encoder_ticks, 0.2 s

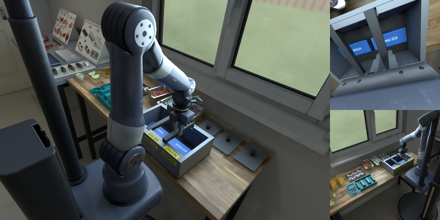R joints -5 12 117 0 51 5, 349 28 990, 0 0 -100, 0 -100 0, 20. Torso joints 531. Base. Camera -154 -382 1565, 58 57 -59, 73 -68 6
1987,2190,3374,2049,2631,2106,20,531,0,0,2048

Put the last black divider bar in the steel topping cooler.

1988,2214,3378,2050,2602,2104,0,531,0,0,2048
